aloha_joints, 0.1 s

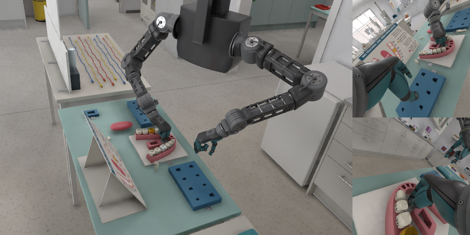R joints 14 36 -57 109 58 -53 -44, 313 -16 37, 0 7 -100, -1 100 7, 0, tips 14 44 124, 16 54 126, 7 45 62, -10 44 55. L joints 58 81 -85 120 90 -35 -30, 414 271 174, 1 0 -100, -50 86 0, 28, tips 15 -17 124, 15 -77 125, 6 -43 74, -10 -40 66. Torso joints 468. Base. Camera 1443 750 1082, -71 -44 -55, -58 81 9
[1.014, 1.413, -1.487, 2.087, 1.572, -0.612, -0.522, 0.29, 0.015, -0.017, 0.124, 0.015, -0.077, 0.125, 0.006, -0.043, 0.074, -0.010, -0.040, 0.066, 0.242, 0.621, -0.991, 1.898, 1.017, -0.933, -0.773, 0.00, 0.014, 0.044, 0.124, 0.016, 0.054, 0.126, 0.007, 0.045, 0.062, -0.010, 0.044, 0.055, 0.468, 0.000, 0.000, 0.000]

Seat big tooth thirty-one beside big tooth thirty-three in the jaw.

[1.014, 1.412, -1.487, 2.087, 1.571, -0.612, -0.521, 0.29, 0.015, -0.017, 0.124, 0.015, -0.077, 0.125, 0.006, -0.043, 0.074, -0.010, -0.040, 0.067, 0.243, 0.623, -0.990, 1.905, 1.017, -0.937, -0.768, 0.00, 0.017, 0.058, 0.119, 0.019, 0.039, 0.120, 0.007, 0.045, 0.061, -0.010, 0.044, 0.055, 0.468, 0.000, 0.000, 0.000]
